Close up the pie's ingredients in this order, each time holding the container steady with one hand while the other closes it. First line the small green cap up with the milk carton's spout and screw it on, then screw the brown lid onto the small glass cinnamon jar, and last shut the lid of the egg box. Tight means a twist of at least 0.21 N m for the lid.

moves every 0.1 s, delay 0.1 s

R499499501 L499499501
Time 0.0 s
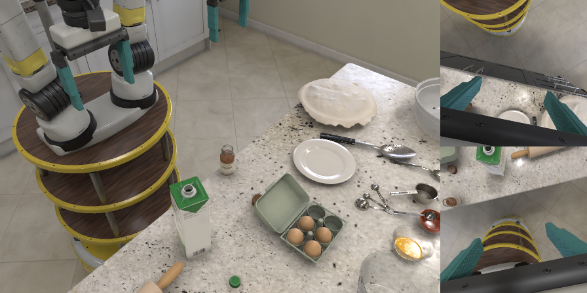C544 R444606392500600500433500426110e375561442 L508615476500600500567500574110e439561529

hold
R499500501
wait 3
Le498499495
hold
L499500501
hold
hold
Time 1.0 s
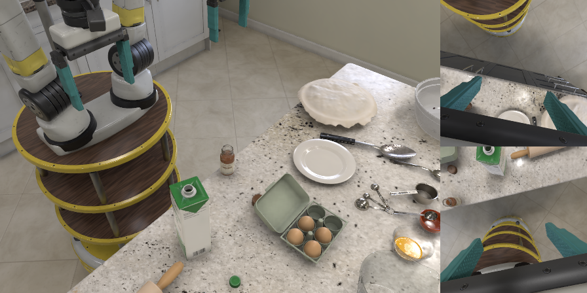C544 R444606392500600500433500426110e375561442 L508615477500600500567500574110e438560528

Le499500496
R500500500500498500460 L499500500500499500490
R504502497500492500460 L498503496500495500500
R510505492500483500460 L495506489500490500500
R519511484500470500500 L493510480500481500500
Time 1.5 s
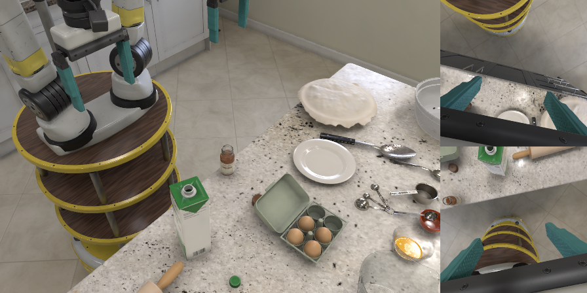C544 R445606392500600500437500423110e376562442 L508615475500600500565500576107e438560527

R526515478500458500460 L491515472500474500500
R531518474500452500500 L488518466500469500500
R534520472500449499500 L487519463500466499500
R535520471500449499500 L487520462499465499500
R535520471499449500500 L487520463499465500500
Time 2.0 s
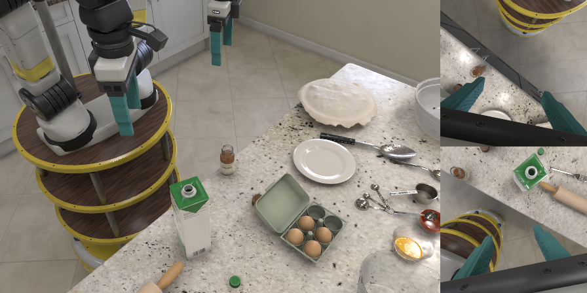C544 R460615379500600501509501400067e391567430 L503624460500600501521499598100e443561524

R535520471499448500500 L487519463499465500500
R534520471498448501500 L487519462499465500500e527507486
R534520470494449503500 L487520462498465503500
R535520469490449503500 L487520462496465506500
R536519469487448502500 L485520461491465510500
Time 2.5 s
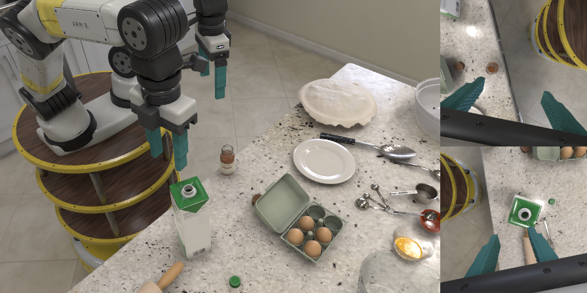C544 R479626362497600496587500451050e412582415 L496635438498600500457500590100e456564517

R536518468485449501500 L484519459486465514500
R538518469484450498500 L485518458481465515500
R539520469485454495500 L486518456477465514500
R537524471488465494500 L488516455474465511500
R534530474492477495500 L491515455473466508500
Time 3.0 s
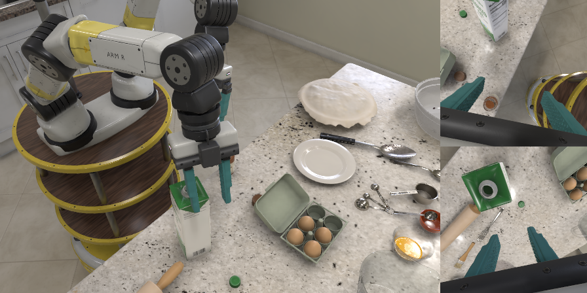C544 R500637345512596474591500541050e419590409 L488646415484593467411500545100e459566515

R525538481497489498500 L493515457473467504500
R515545488500497500500 L495514459473469501500
R507547496503499501500 L494514462474475498500
R500548502505500503500 L495515465476482496500e550521490
R497549504505500504500 L495512471479490496500e562530487
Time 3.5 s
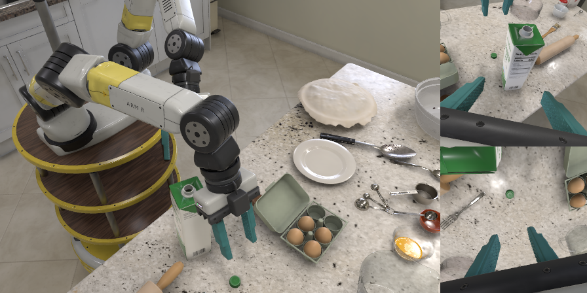C544 R512659335520595474580500560050e425602402 L483655391508565424401500489100e458565516

R497549505505500504500 L494506476482496497500e558533485
R496546505506500504500 L495502485488499497500
R496543504506500504500 L497501494494500498500
R497533503504500503500 L498500499
R497522503502500502500 L499499500499500500500
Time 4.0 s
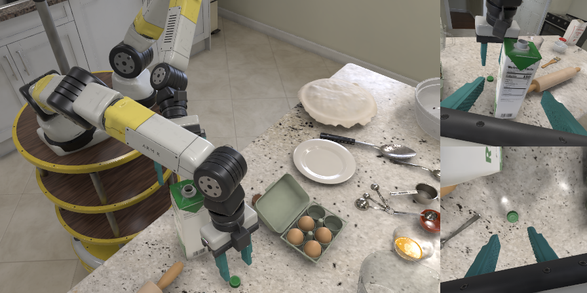C544 R511687337511598485580500560050e430614396 L481659380519543411402500480100e480577510

R498510502 L500499501
hold
hold
hold
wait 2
R498498502 L498499501
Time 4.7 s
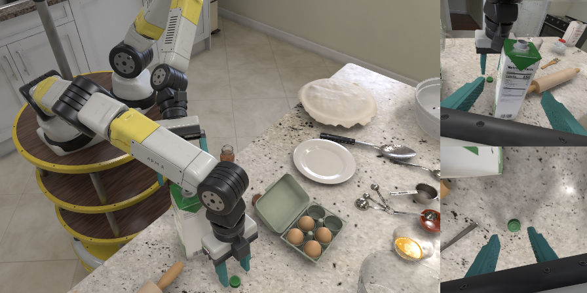C544 R510691338510599486580500560050e430615396 L481659380519542411402500480100e481578510

hold
hold
hold
R499503501501500500500 L500499501
R499507502502500501500
R500514502503500502500 L499499501
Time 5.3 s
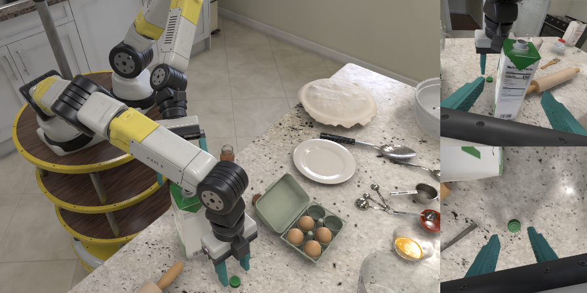C544 R510692338510599487580500560050e430616395 L481659380519542411402500480100e481578510

R500518502503500502500
R500519502503500502500 L499499501
R500516501502500502500
R500510501501500502500
R498504501501500501500
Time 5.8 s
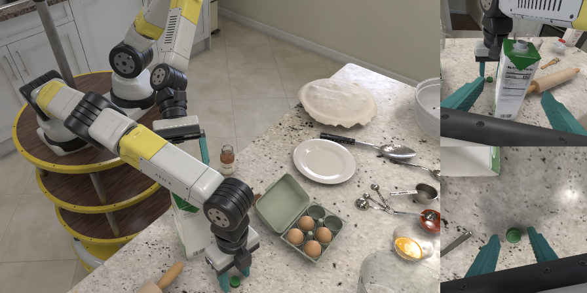C544 R511701338506599492580500560050e434625394 L481659380519542411402500480100e481578510

hold
hold
R499499502500500500492
hold
hold
hold
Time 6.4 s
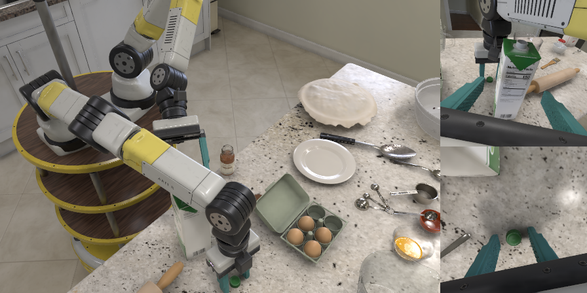C544 R511702338505600493580500560050e435627394 L481659380519542411402500480100e481578510

R499499501500500500492
hold
R499500501500500500492
hold
R499499502499500500492
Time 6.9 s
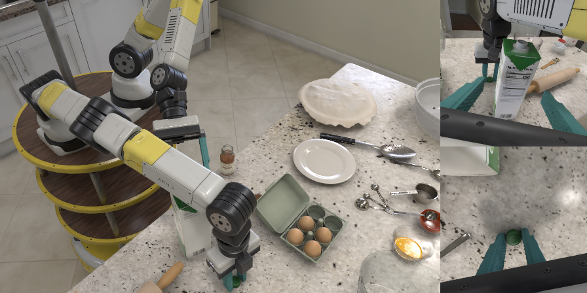C544 R511702338505600493580500560029e436628394 L481659380519542411402500480100e481578510

hold
R498497501
R498493501500500499500
R498485502499500499492
R497471502497500498500 L499499500
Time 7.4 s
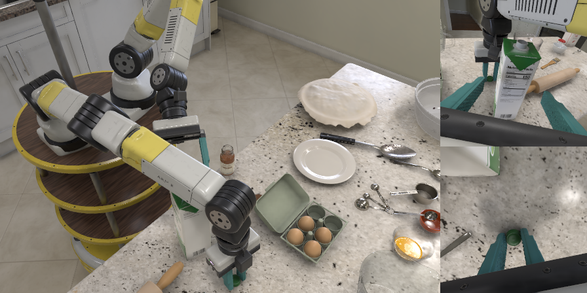C544 R511700338506600492580500560026e435626394 L481659380519542411402500480100e481578510

R497457502496500497500 L500500499500499500500
R496449502496500496500 L501501493500498500500
R497446503496500497500 L504502487500496500500
R497445503496500497500 L506503480500495500500
R497444503495499496500 L507503476500494499500
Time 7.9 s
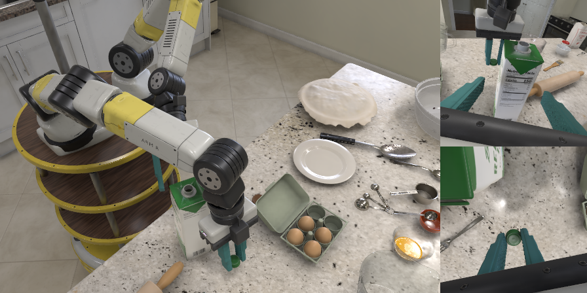C544 R510676339511598485580500560026e429611398 L483660375522542412403500475100e481578506

R496445503495499496500 L507504474500493500500
R495445503496500497500 L507504474500492500500
R494448505497500498500 L507504475500493500500
R490454510498500499500 L505504478500494500500
R481468519501500501500 L504502485500495499500
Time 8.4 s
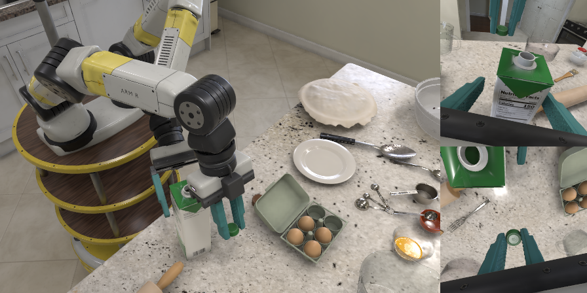C544 R508647341517596478579500561026e424599404 L487663361533543416407500464100e481583490

R471481528504500503500 L503501491500497499492
R463491535507500506500
R461497538509500507500 L500499500
R466500533509500507500 L500499501499500500492
R473500526507500505500
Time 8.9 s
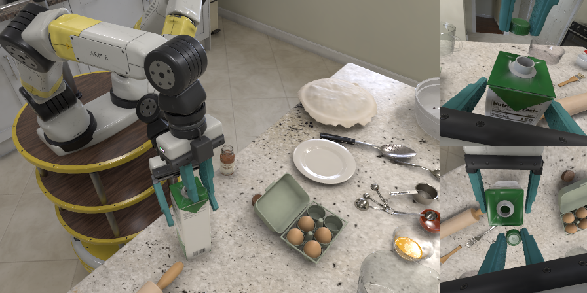C544 R491639357510599487580500561026e410584410 L488663357536542417408500460087e480585485

R484500516505500503500 L499500501500500500492
R492500508
R498500503501500501500 L499499501500500500492
L500499501
L500499501500500500492
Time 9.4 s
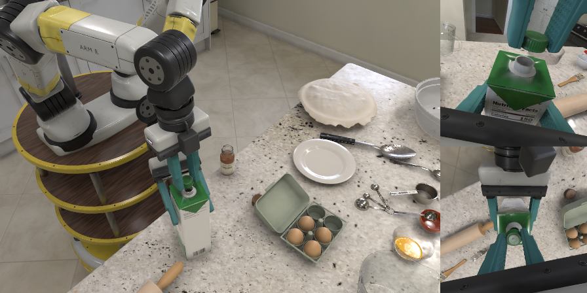C544 R485639362505600493579500561026e406580412 L488663357536542417408500460071e480585485

hold
R499500501500500500490 L499499501500500500492
R499502501
R500505501 L499499501500500500492
R500506501
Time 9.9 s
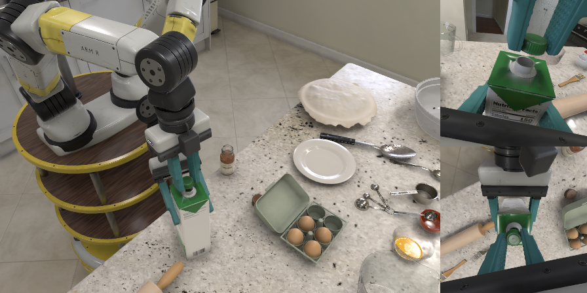C544 R485640362505600493579500561026e406581412 L488663357536542417408500460067e480585485

R500507501
R499506501
R499505501
R499504501
R499504502
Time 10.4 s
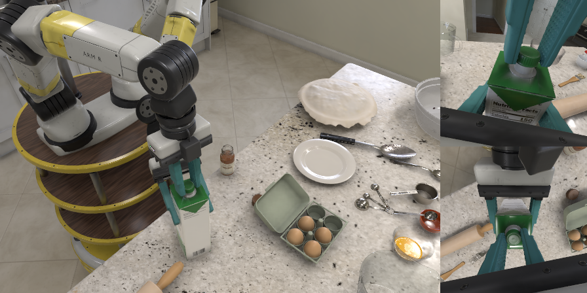C544 R486644362505600493579500561026e406581411 L488663357536542417408500460067e480585485

R499503502
R499502501
hold
hold
hold
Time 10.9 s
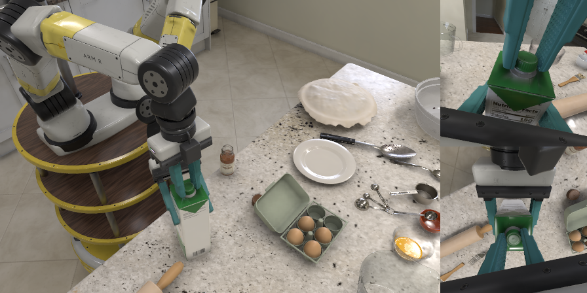C544 R486645362505600493579500561026e405581411 L488663357536543417408500460067e480585484

R499500501499508500500
R499500501499519500500
R499500501500532500500
R499500501500542500500
R499500501499547500500
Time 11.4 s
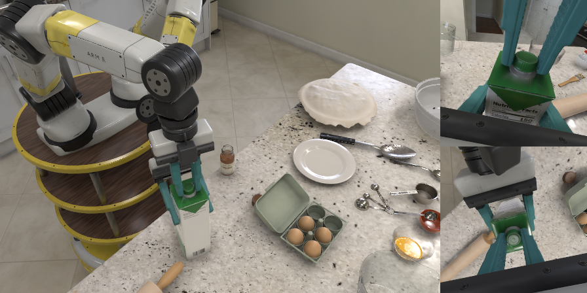C544 R486645362503600492596500529026e407581413 L488663357536543417408500460067e480585484

R499500501499549500500
R499500501500550500500
R499500501500550501500
R499500501500549501500
R499500502500549500500
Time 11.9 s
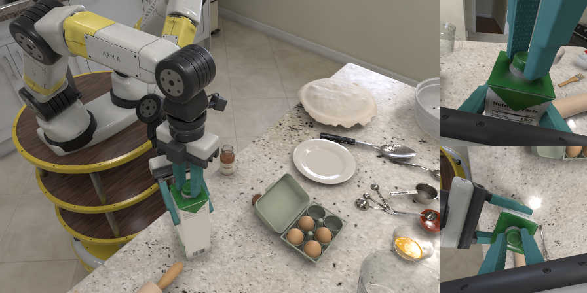C544 R485645362495600493580500440026e414583415 L488663357536543417408500460067e480585484

R499500502500550500500
R499500502500550500500
R499499502500549500500
R499499502500549500500
R499499502500549500500
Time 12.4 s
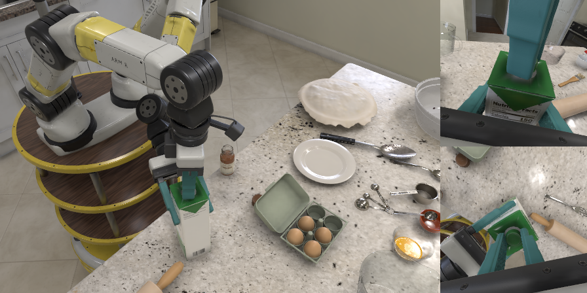C544 R485646362491600500500500400026e420586416 L488663357536543417408500460067e480585485

R499499501500549500500
R499499501500549500500
R499499502500550500500
R499499502500550500500
R500499501501549500500
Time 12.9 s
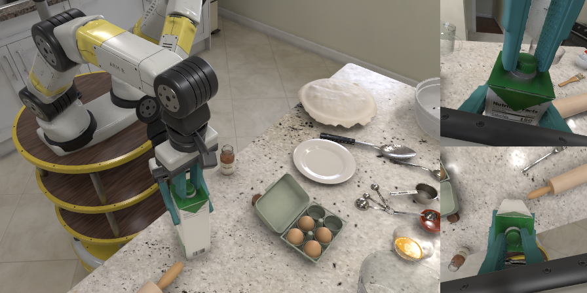C544 R485646363495600507419500441026e422588416 L488663357536543417408500460067e480585485

R500499501501549500500
R500498501500549500500
R500498502499550500500
R499498501500550500500
R499498501500549500500
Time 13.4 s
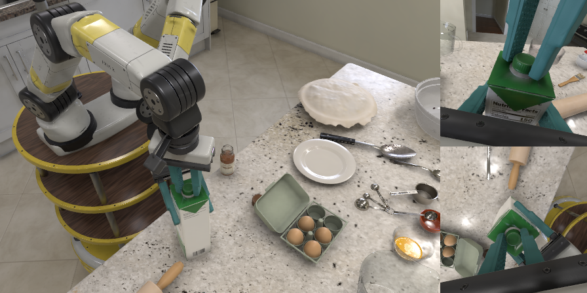C544 R486646363502600509405500530026e421585419 L488663357536542417408500460067e480585485

R499498501500549500500
R500498501500549500500
R500498501500547500500
R499498501500537500500
R499498501499526500500
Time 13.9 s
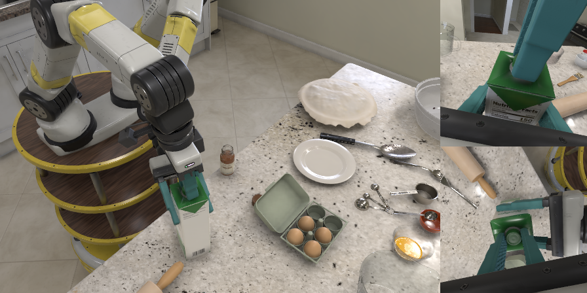C544 R486646363509600504462500592027e420581425 L488663357535543417408500461067e480585485

R499498501500514500500
hold
hold
hold
R499498501500501500528 L500499502499499500533
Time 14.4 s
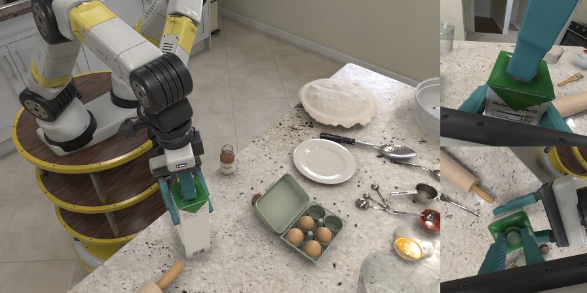C544 R486646362509600502478500597026e420580427 L488663357535543417408500461067e480585485

hold
hold
hold
L499499501500499500500
hold
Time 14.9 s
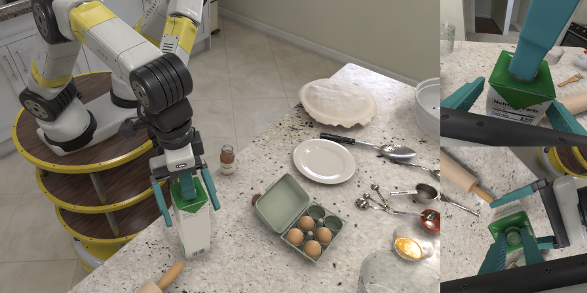C544 R486646362509600502478500598026e420580427 L488663357536542417408500461100e481585485

hold
hold
hold
hold
R499497501500498500500 L498498504
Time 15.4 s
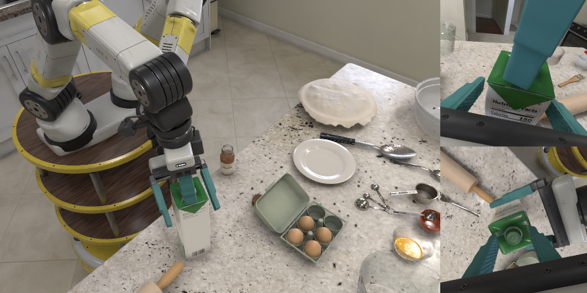C544 R486645362509600502478500598054e420580427 L488663357536542417408500460100e480585485

R499492501500493500500 L495497510
R500485502499486500500 L490496520
R501479504499478500500 L485495532
R505483509500472501500 L485495539
R512496516500468501500 L489496539500502500500
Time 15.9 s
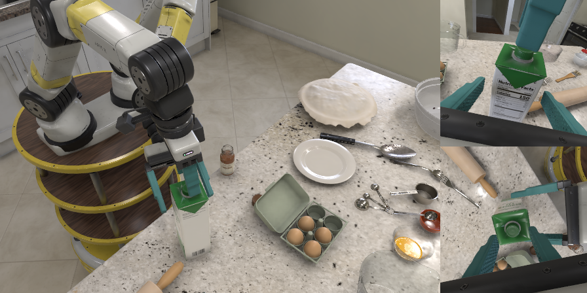C544 R486638363508600504454501589054e420580425 L483662367536542417408500460100e478581490

R521509524499464501500 L498498539500504500492
R527517530499458501500 L508500540499506499500
R529521533498456501500 L515502541498508499500
R529521532498457501500 L518503542499509500500e509501545
R527519531498458500500 L517503543499509500500e510504548
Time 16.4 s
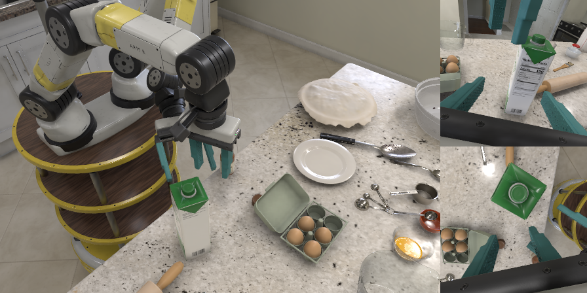C544 R500645377502600505406500534054e427585426 L486662389528540413405500470095e477575510

R526518529498460500500 L516503542498509500492
R526518528498461500500 L517504541498509500500
R527521528498460499500 L518503541498509500492
R527524528499459498500 L518502543498509500500
R526529525499463499500 L519503546498510500500
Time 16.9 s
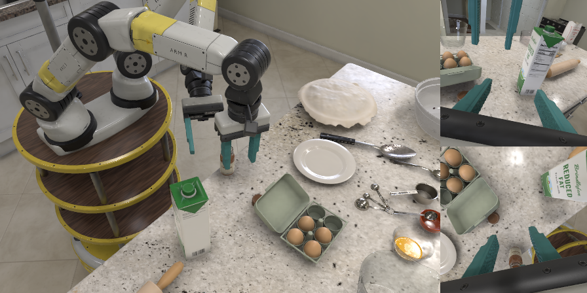C544 R515657393499600502409500458054e435590430 L496664412513538409401500486076e485583540

R523533519499471499500 L520504547498511500500
R516536512499481499500 L520508544497510500500
R509535503500491499500 L517514538497509500500
R505533498500497499500 L511522527498508500500
R504533497 L506530515499506500500e509562519
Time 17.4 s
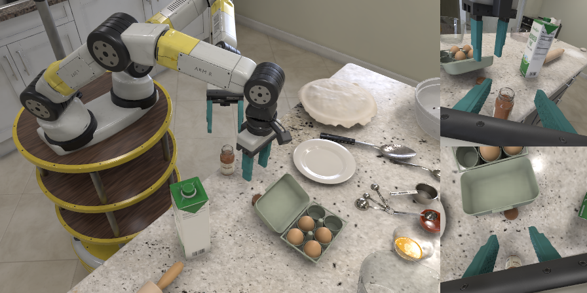C544 R525677399499600500432500426054e444599430 L507671436496534406400500504076e493629584

R504529497 L502532507500504500500e508545507
R502525497 L501532504e506531502
R501516498 L501525503e504520500
R500508499 L500516502
R499502500 L499509501
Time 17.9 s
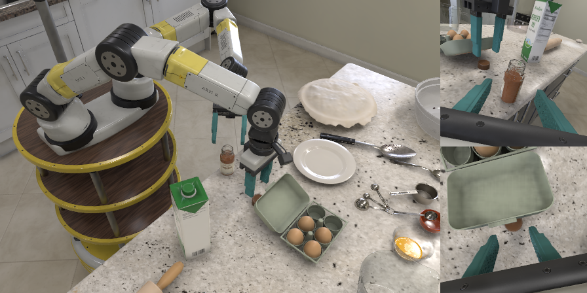C544 R527689398499600500432500426054e446603429 L508685438493534406400500508076e496644587

hold
hold
hold
hold
hold
R498499499 L499499499
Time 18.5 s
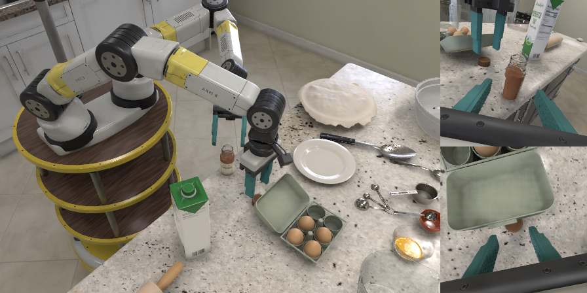C544 R527689398500600500432500427054e447603429 L508687438493534406400500508076e496645587

hold
R498499499 L498499499
hold
hold
R498500500
R498503500 L499500496
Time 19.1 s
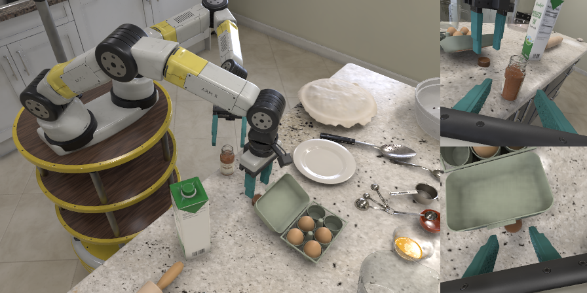C544 R527689398500600500432500427054e446603429 L508687438493534406400500508076e496645586

R499507499 L498501491
R500515498 L498504483
R501520497 L497507476
R501522497 L497507471
R500519497 L497507471
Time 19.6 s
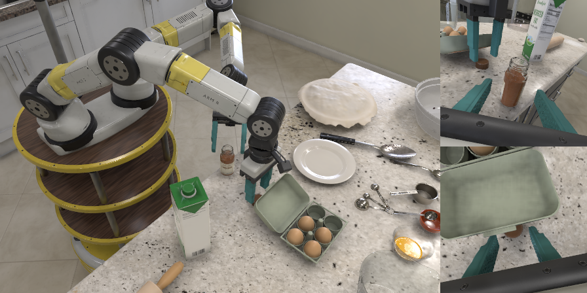C544 R528695397500600500432500427054e448606428 L508689431492534406400500508076e502642579

R499512499 L497506477
R499506500 L497504485
L498501492
R499500500500500500460 L499500497500500500460
R499499500500500500460 L499499500500500500460
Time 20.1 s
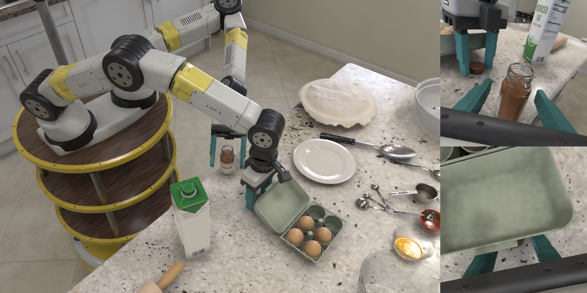C544 R528702396500600500432500427054e449608427 L507692420492534406400500508076e509638567

R498499500500500499460 L499499500500500499460
R498499500500500499460
R499499500500500500490
R499499500500500500490 L499499500500500500460
R498499500500500500490 L499499500500500500490
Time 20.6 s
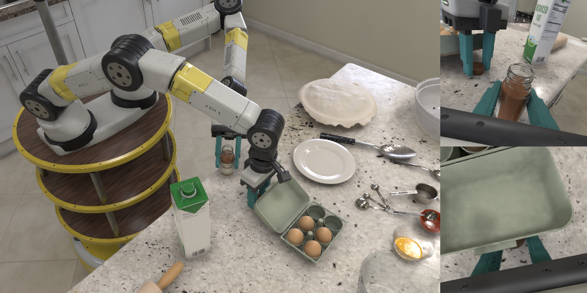C544 R529702396500600500432500427038e449608427 L507692420493534406400500508043e509637566

L499499500500499500490
L498499500500499500490
R496497502 L498500500500500500500
R493495505
R490489509
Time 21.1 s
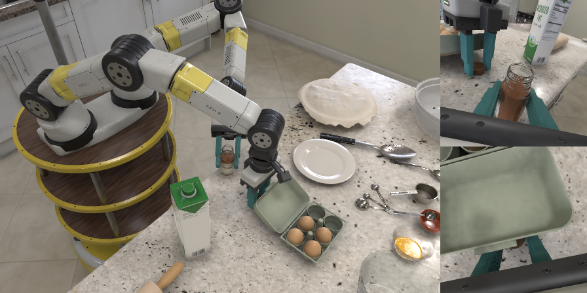C544 R528702397500600500432500427038e449608428 L507692420493534406400500507042e509637566

R488483511
R490474511500498500500
R491469510500493500500
R491464511500481500500
R491462512501469500500
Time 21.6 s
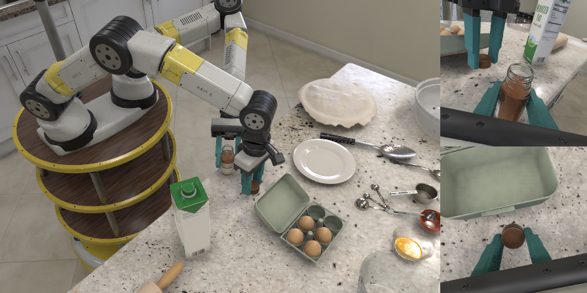C544 R524691402500600500436500423038e443598431 L507692420493534406400500508042e509637566

R491463513501459501500
R491467512500452501500
R491475512500449500500
R490484512500449500500
R489492512500449500500
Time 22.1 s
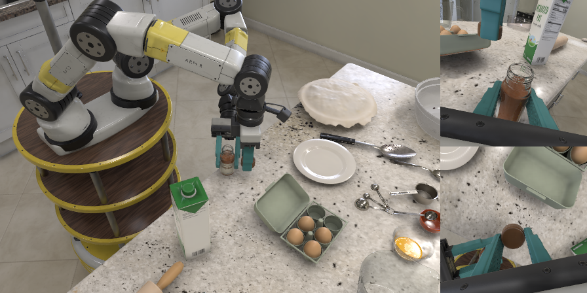C544 R520673409500600500509500400038e435589430 L507692420493534406400500508042e509637566

R490496512500449500500
R490499511500449500500
R490500511500449500500
R490500511500449500500
R490499512500448500500
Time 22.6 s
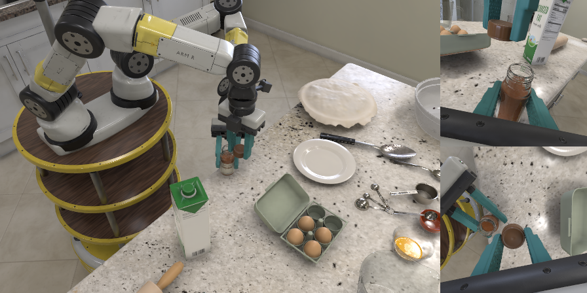C544 R515671415500600500587500451038e429586427 L507692420493534406400500508042e509637566

R491499512500448500500
R491499511500449500500
R490499511501449500500
R490499511501451500500
R492500509500459500500
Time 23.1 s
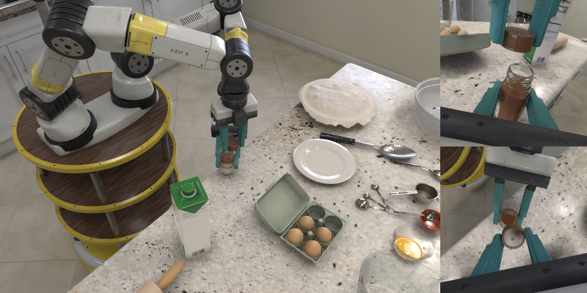C544 R510671421500600500590500545038e424584422 L507692420493534406400500508042e509637566

R494500507500469500500
R496499504500482500500
R497499501500493500500
hold
hold
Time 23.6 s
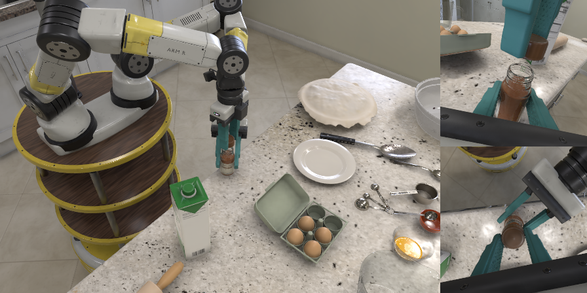C544 R508671424500600500558500582038e422584420 L507692420493534406400500508042e509637566

hold
R499501501500500500504
R499504501
R499507500
R499509500
R499508500
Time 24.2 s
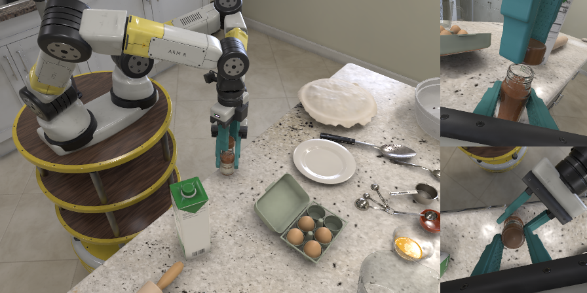C544 R508673425500600500558500582038e422585420 L507692420493534406400500508042e509637566

R499505500
R498504500
R498505500
R498505500
R498505500
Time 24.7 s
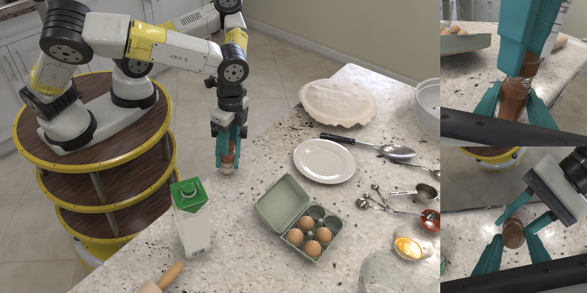C544 R508677425500600500558500582039e423586419 L507692420493534406400500508042e509637566

R499506500
R499505500
R499503500
R499502500
hold
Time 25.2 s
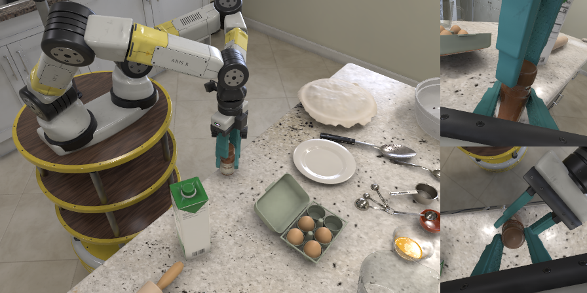C544 R508680425500600500558500581039e424587419 L507692420493534406400500507042e509637566

hold
hold
R498501499500508499500
R498501499500519499500
R498501499500533500500
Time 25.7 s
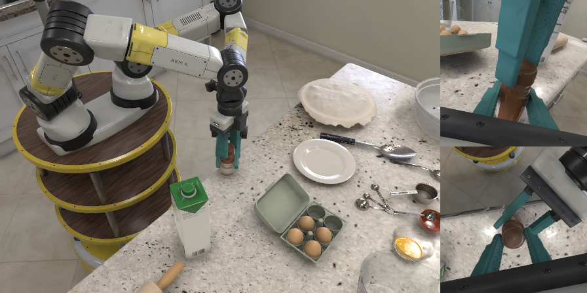C544 R508680425500600500565500576039e424586419 L507692420493534406400500508042e509637566

R497501499500544500500
R497501499500550500500
R497501499500552500500
R497501499500552500500
R497500500500552500500
